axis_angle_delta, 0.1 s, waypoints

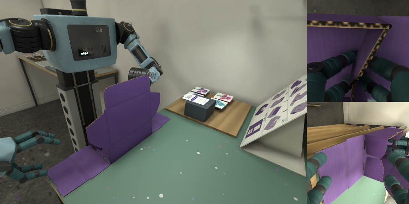R 367 -343 74, 0 82 -57, -1 57 82, 78, tips 18 -48 131, 19 46 132, -19 46 132, -19 -46 132. L 414 -18 17, 0 -7 -100, -1 100 -7, 0, tips 18 6 129, 19 -8 130, -19 -7 130, -19 7 129. Base. Camera 803 -405 416, -55 70 -45, 77 63 3

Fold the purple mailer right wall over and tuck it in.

right position: -1.2 -1.6 -2.4; rotation: 1.00 0.04 0.02 5.4; gripper: 8.4; thumb: 0.0 -0.3 -0.1; index: 0.0 0.3 -0.1; middle: 0.0 0.4 -0.1; ring: 0.0 -0.4 -0.1
left position: 0.0 -0.1 -1.4; rotation: -0.34 0.94 0.10 0.3; thumb: 0.0 -1.1 -0.5; index: 0.0 1.8 -1.0; middle: 0.0 1.7 -0.9; ring: 0.0 -1.8 -0.9
base: 0.0 0.0 0.0
